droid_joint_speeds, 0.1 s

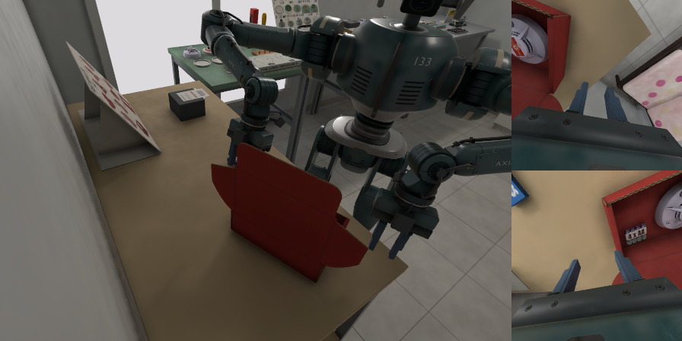R joints 105 59 -110 118 79 -76 76, 449 -259 132, 24 -7 -97, 26 97 0, 64. L joints 102 33 -110 102 83 -69 71, 501 122 122, 25 -1 -97, 1 100 -1, 31. Torso joints 392. Base. Camera 951 7 620, -69 -31 -66, -47 88 8

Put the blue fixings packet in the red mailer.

[-0.01, -0.02, 0.00, -0.04, 0.01, 0.01, -0.02, 0.42, -0.02, -0.01, 0.00, -0.04, 0.01, 0.01, -0.03, 0.72, 0.000, -0.056, -0.108, -0.39]
